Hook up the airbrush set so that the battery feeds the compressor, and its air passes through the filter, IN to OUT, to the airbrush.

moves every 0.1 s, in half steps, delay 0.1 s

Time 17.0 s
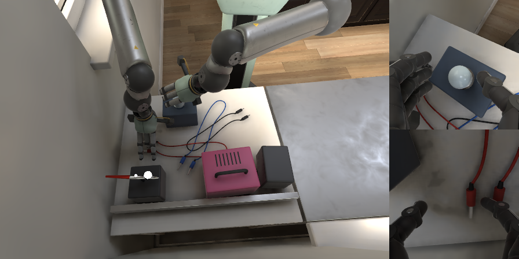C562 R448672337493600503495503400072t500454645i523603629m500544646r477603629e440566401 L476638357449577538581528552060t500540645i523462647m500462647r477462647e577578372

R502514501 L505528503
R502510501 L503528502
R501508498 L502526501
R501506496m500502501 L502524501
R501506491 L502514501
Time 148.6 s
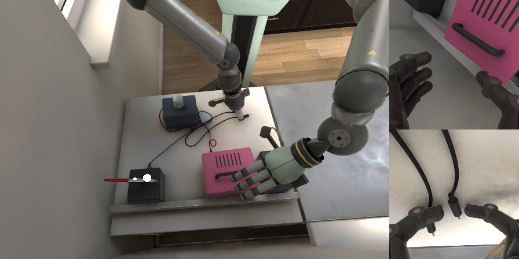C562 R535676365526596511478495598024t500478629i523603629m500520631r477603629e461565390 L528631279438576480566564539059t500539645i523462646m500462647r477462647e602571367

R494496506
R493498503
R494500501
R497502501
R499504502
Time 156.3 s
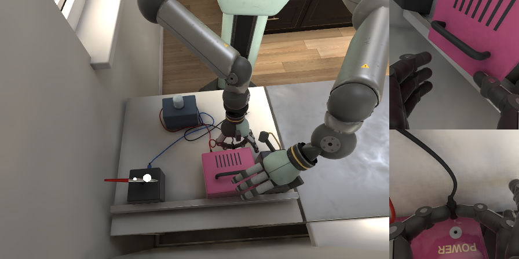C562 R526672321507596473600495508005t500486629i523577645m500509631r477577645e470574386 L530641281439577480567563539056t500536644i523462646m500462647r477462647e604576366

Lt500516501
Lt500517501
Lt500517501
Lt500518501
R501496498
R499492497500502500500 Lt500519501
R501490496500504500500 Lt500519501
R502490494500504500500
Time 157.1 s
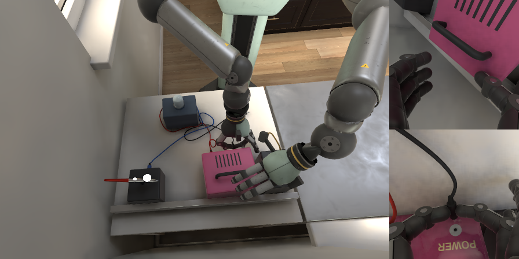C562 R526671321507596472600495507005t500486629i523577645m500509631r477577645e470573386 L529640281439577480567563539057t500537644i523462646m500462647r477462647e604576366

R502490494500504500500 Lt500519501
R500492493
R498496492
R498498492 Lt500519500
R501500491
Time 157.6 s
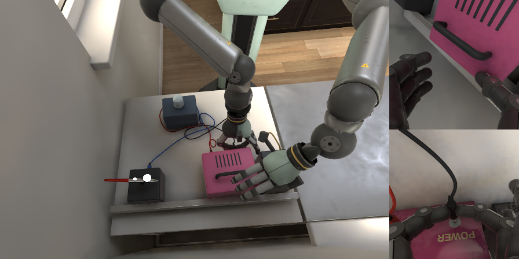C562 R527669319506596472600495505005t500486629i523577645m500509631r477577645e472572386 L529640281439577480567563539058t500538645i523462646m500462647r477462647e604576366

R501500491
R501498491
R499496490
R501498488
R501498488
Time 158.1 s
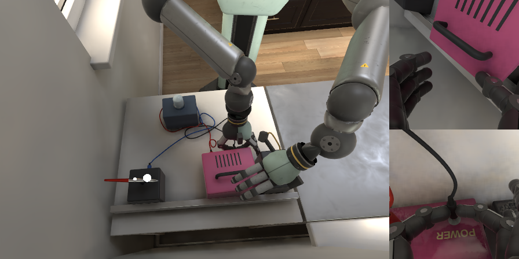C562 R527669317506596473600495505005t500486629i523577645m500509631r477577645e473573385 L529640281439577480567563539058t500538645i523462646m500462647r477462647e604576366

hold
R500500500 L500500500500500500500t500518500
hold
Lt500516500
R500498500 Lt500512500
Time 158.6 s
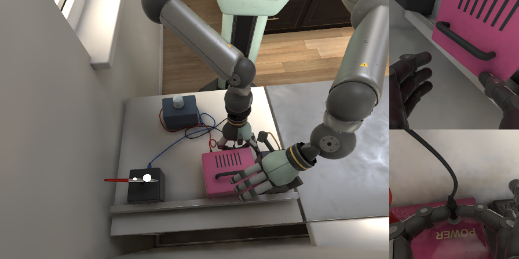C562 R527669317507596472600495506005t500486629i523577645m500509631r477578645e473573385 L529639280439577480567563539063t500543645i523462646m500462647r477462647e603575366

Lt500511500
L505508503t500510500
Lt500509500
Lt500508500
Lt500507500
R500498500t500512493i500501500m500479486r500501499 L505508503
R500498500500502500500t500516489m500474479 L505512503t500506500
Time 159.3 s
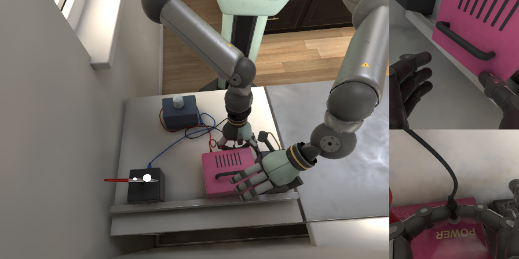C562 R527669317507596472600495506005t500486629i523577645m500509631r477578645e473573385 L529639280439577480567563539062t500542645i523462646m500462647r477462647e604575366

Rt500517488m500473478 L503516502t500506501
R501500498 L503520502t500506501
R501500496m500472477 L502522501
R502500494 L502522501
R501498491 L500522500
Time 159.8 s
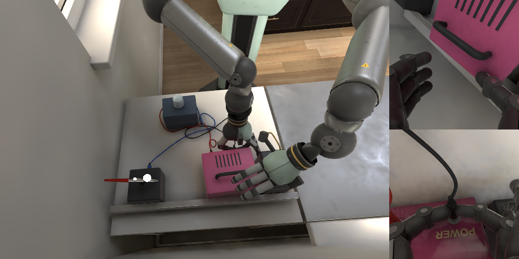C562 R527669317506596473600495505005t500486629i523578645m500509632r477578645e474573385 L529640281439577480567563539058t500538644i523462646m500462647r477462647e604576366

R501496488
R502496487
R501496484 Lt500511501
R502496479 Lt500512501
R502496475
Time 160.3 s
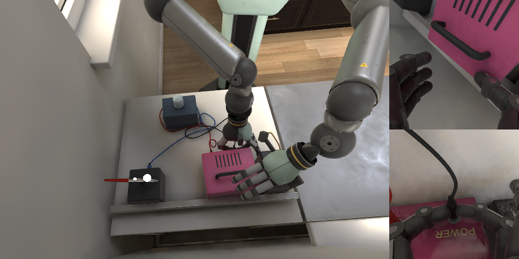C562 R527669316506596473600495506005t500486629i523578645m500509632r477578645e475573385 L530640281440577480567563539056t500536644i523462646m500462647r477462647e603576366

R503496473 Lt500513502
R503496471
R503496473 Lt500513502
R503496473 Lt500514501
R502496475 Lt500514501
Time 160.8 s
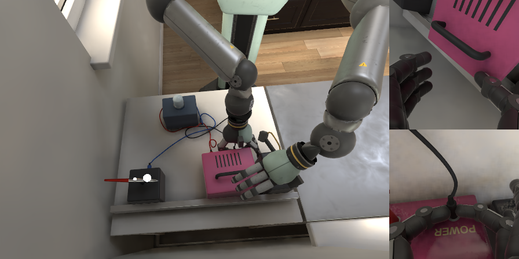C562 R527669315507596474600495507005t500486629i523578645m500509632r477577645e476574385 L530640281440577479567563539057t500537645i523462646m500462647r477462647e603576366

R501496481
R502496487 Lt500514501
R501496491
R502498494 Lt500515501
R501498498
